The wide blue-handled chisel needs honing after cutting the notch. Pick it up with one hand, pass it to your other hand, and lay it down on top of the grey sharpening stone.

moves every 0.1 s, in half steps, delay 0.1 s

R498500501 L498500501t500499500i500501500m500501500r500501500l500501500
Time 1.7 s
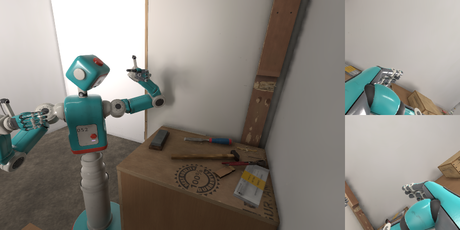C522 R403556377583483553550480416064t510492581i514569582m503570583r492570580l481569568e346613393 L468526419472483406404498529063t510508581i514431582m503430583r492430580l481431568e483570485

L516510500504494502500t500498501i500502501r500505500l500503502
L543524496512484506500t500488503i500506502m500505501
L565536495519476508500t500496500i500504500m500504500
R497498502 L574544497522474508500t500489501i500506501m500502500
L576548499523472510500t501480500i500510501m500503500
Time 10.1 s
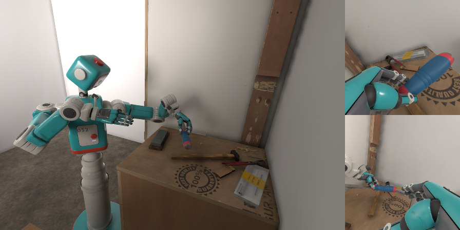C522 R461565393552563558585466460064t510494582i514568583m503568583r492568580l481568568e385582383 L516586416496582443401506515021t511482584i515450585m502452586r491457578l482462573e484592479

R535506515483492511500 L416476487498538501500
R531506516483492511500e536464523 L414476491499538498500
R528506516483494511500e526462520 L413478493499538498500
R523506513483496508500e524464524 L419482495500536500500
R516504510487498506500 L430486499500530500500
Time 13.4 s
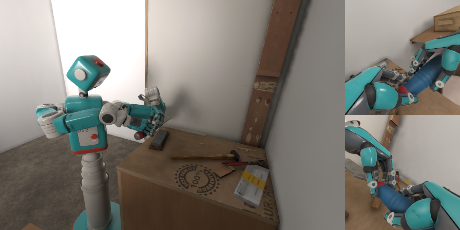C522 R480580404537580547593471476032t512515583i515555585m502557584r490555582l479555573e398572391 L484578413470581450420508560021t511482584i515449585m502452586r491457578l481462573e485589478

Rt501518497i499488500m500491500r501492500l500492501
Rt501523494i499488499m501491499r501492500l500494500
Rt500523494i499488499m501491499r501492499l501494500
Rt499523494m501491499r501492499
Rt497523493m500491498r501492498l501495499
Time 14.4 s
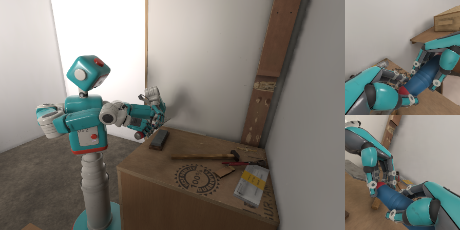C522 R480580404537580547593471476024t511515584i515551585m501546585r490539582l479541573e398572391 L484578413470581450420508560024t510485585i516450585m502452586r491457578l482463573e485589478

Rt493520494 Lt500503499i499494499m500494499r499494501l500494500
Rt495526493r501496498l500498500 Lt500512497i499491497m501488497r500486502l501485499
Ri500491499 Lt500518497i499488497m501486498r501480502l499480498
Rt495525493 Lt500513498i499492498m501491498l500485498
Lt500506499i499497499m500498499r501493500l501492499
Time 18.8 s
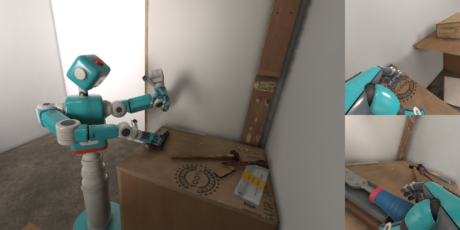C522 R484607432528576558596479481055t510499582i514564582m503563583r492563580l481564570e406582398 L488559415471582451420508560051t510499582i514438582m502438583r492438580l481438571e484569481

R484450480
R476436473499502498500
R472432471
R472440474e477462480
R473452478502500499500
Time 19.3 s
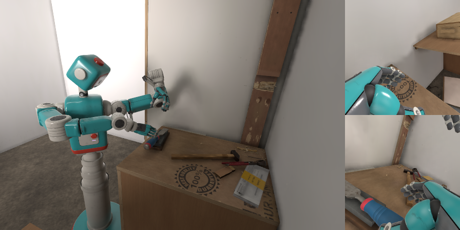C522 R479593426529576558596479480055t510499582i514564582m503563583r492563580l481564570e401576393 L488559414471582451420508560051t510499582i514438582m502438583r492438580l481438571e484569481

R481470489
R490488497
hold
hold
hold
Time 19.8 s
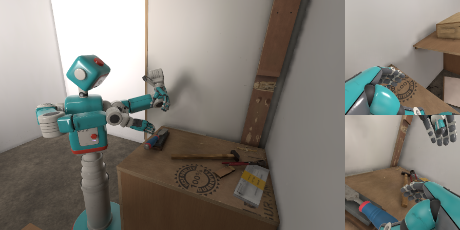C522 R477588423529576558596478480055t510499582i514564582m503563583r492563580l481564570e398572391 L488559415471582451420508560051t510499582i514438582m502438583r492438580l481438571e484569481

hold
hold
hold
hold
hold
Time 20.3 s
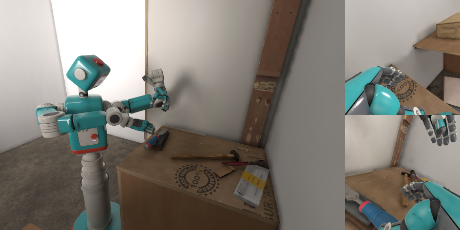C522 R477588423529576558596478480055t510499582i514564582m503563583r492563580l481564570e398572391 L488559415471582451420508560051t510499582i514438582m502438583r492438580l481438571e484569481

done
